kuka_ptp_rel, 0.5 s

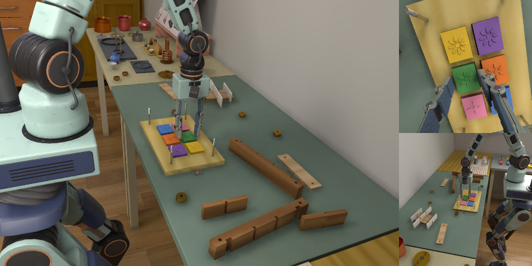R joints -32 29 -17 127 19 26 91, 391 113 45, 0 0 -100, -100 0 0, 47. Torso joints 372. Base. Camera 58 -701 564, 36 78 -51, 92 -38 6

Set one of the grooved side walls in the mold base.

PTP_REL {A1 9.77, A2 -10.81, A3 -1.40, A4 0.82, A5 -9.03, A6 9.11, A7 -22.32}
GRIP(42.1)
